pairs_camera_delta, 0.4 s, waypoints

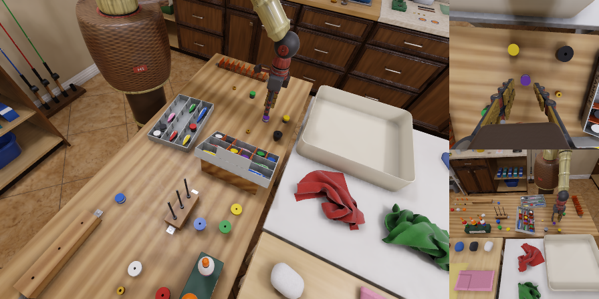R 190 -183 929, -5 58 81, -35 75 -56, 46. Base. Camera 707, 5 -59 -81

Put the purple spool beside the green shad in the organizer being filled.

position x=+2 y=+8 z=+3 rotation rx=-0.4 ry=+0.3 rz=-0.2 | base forward=+0 left=+0 turn_left=+0.0
